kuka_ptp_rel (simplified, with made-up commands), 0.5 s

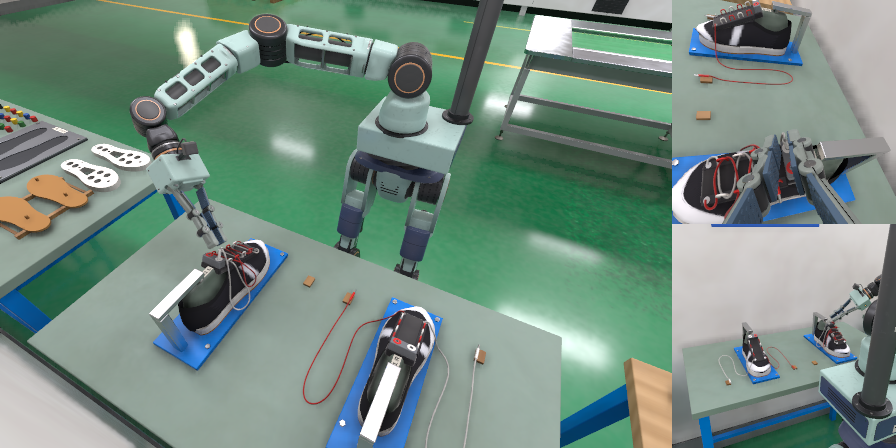R joints 76 80 72 71 -22 68 -126, 576 -224 185, 33 70 -63, 89 -2 45, 12. Torso joints 432. Base. Camera 892 206 698, -64 -30 -71, -44 90 2

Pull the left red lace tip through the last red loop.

PTP_REL {A1 3.37, A2 -20.55, A3 -9.04, A4 25.85, A5 -11.32, A6 -29.53, A7 17.71}
